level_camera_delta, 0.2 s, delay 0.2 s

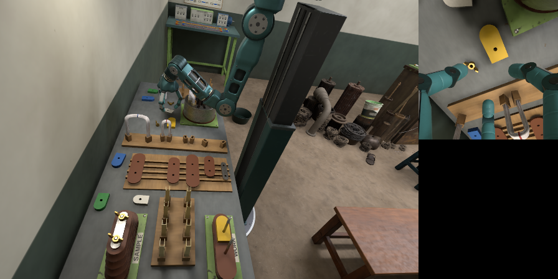R -121 569 907, 0 100 0, 63 0 -77, 63, tips 0 -40 153, 34 20 153, -34 20 153. Base. Camera 699, 10 64 76, 99 -16 0

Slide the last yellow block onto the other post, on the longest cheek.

R503561517501509501499t500500500i500500500m500500500 B500500500
